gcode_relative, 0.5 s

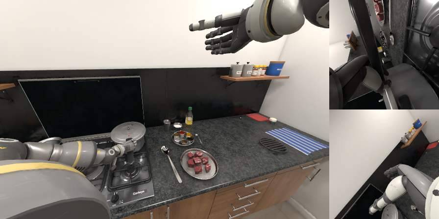R 431 131 721, 12 99 -7, 99 -12 -7, 81, tips 13 -10 103, 18 89 104, 3 90 105, -11 90 102, -24 88 86. L 482 534 148, 57 66 -48, -76 65 -1, 15, tips 13 -25 103, 17 -48 105, 4 -57 104, -10 -66 101, -24 -53 92. Camera 119 48 664, 78 47 -41, 52 -86 0

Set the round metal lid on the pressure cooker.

T2 G91 G1 X7.5 Y9.0 Z-0.4 A-0.2 B0.0 C0.0 S0.0
